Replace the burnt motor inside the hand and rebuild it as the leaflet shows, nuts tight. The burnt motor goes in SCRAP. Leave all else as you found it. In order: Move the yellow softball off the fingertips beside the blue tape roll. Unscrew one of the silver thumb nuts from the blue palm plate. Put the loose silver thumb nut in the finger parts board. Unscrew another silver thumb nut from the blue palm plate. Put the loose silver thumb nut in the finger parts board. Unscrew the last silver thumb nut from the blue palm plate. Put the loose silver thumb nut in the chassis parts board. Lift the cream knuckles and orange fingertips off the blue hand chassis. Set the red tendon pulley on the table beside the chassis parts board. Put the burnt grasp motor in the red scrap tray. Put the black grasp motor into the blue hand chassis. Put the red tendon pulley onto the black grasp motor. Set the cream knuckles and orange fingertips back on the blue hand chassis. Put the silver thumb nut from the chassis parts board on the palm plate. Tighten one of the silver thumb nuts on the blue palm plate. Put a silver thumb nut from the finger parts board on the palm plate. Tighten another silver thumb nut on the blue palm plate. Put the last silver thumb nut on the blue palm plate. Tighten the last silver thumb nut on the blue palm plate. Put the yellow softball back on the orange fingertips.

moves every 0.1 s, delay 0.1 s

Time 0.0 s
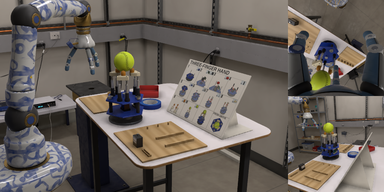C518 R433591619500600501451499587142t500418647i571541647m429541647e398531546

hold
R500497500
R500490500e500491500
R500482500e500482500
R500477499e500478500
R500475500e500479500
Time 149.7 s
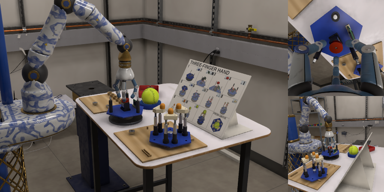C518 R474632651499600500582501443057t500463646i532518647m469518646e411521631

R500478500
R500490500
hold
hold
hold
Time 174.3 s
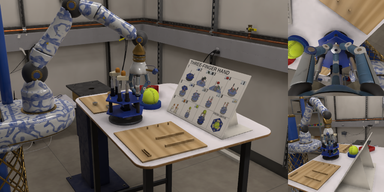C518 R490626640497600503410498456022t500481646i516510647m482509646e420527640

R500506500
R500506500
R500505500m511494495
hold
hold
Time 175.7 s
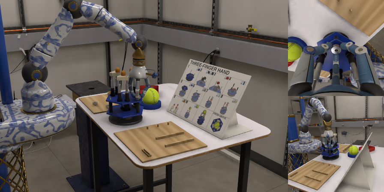C518 R490630640497600503410498456030t500477647i519512647m479512647e421528641

Rt500485500i514507499m487507499
Rt500483500i516509500m485509500
Rt500483500i516509500m485509500
Ri511506500m491506500
hold
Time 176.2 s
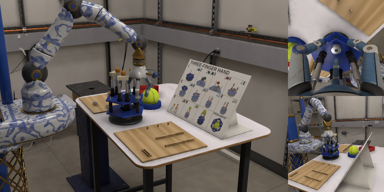C518 R490630640497600503410498456076t500454647i539523647m460523647e421528641

hold
R501500499
R508501495498500498500
R516501491497501497500
R520501496
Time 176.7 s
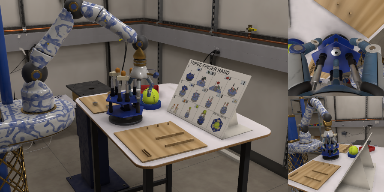C518 R494630638499600500410499457079t500452647i541524646m459524646e423529641

R520500501500500499500
R518500500
R516500495
R512500490
R508500487m504500500
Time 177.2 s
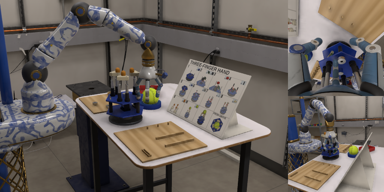C518 R503630636499600500410500457081t500452647i541524646m456523646e429535641

R502500486
R498500486m504502500
R493501487m505503500
R488501490
R486500496m500507501
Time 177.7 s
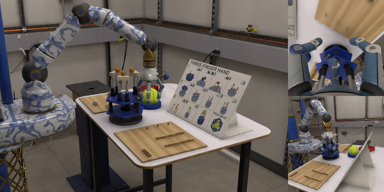C518 R502630630500600501409500458075t500452647i541524646m462517646e429533639

R485501502m497509501
R486501508m494511501e490493500
R489501512m490509501e492495501
R495501515m487508501
R500501515m487502501
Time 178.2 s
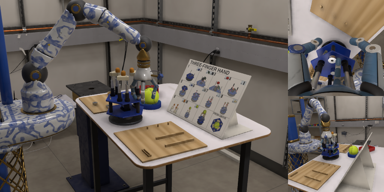C518 R496630633500600500410500457080t500452647i541524646m464532646e425531639

R506500512m489498501
R510500508m494495500
R512500503m500496500
R513500498m502494500
R511500493m505494500
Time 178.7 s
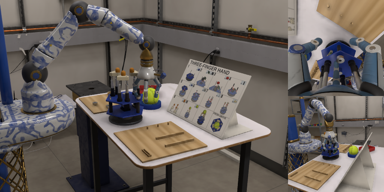C518 R502630637500600500410500457086t500452647i541524646m449529647e428534641

R509500489m508494500
R504500486m511495500
R498500485m512496500
R493500487m512501500
R489501491m509505500
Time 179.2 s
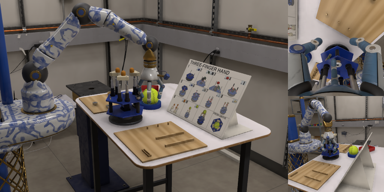C518 R503630631500600501409500458077t500452647i541524646m459515646e429534638

R486501496m504509501
R485501501m499508501
R486501507m495510501
R489501512m490509502
R495501515m487508502
